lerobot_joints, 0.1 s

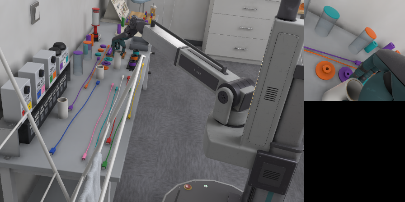R joints 34 97 266 14 -63 -24, 774 -426 102, -1 -1 -100, 98 -22 0, 35, tips 16 20 122, 21 70 123, 4 70 123, -12 64 120, -28 66 108. Torso joints 494. Base. Camera 61 1417 874, 22 -85 -48, -95 -30 10
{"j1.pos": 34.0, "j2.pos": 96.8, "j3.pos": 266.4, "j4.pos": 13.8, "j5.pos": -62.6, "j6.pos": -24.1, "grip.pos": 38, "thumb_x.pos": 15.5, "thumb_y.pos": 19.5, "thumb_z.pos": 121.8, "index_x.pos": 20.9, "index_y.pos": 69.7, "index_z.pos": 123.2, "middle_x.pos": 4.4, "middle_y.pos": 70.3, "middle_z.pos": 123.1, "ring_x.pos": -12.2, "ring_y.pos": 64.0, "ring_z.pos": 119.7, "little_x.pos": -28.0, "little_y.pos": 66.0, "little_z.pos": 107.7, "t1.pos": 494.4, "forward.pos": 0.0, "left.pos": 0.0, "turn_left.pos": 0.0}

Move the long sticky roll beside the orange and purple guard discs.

{"j1.pos": 34.0, "j2.pos": 96.8, "j3.pos": 266.3, "j4.pos": 13.8, "j5.pos": -62.6, "j6.pos": -24.1, "grip.pos": 42, "thumb_x.pos": 15.5, "thumb_y.pos": 18.5, "thumb_z.pos": 121.8, "index_x.pos": 21.1, "index_y.pos": 71.8, "index_z.pos": 123.3, "middle_x.pos": 4.3, "middle_y.pos": 72.2, "middle_z.pos": 123.6, "ring_x.pos": -12.2, "ring_y.pos": 66.1, "ring_z.pos": 119.7, "little_x.pos": -28.0, "little_y.pos": 68.1, "little_z.pos": 107.7, "t1.pos": 494.3, "forward.pos": -0.1, "left.pos": -0.1, "turn_left.pos": 0.0}
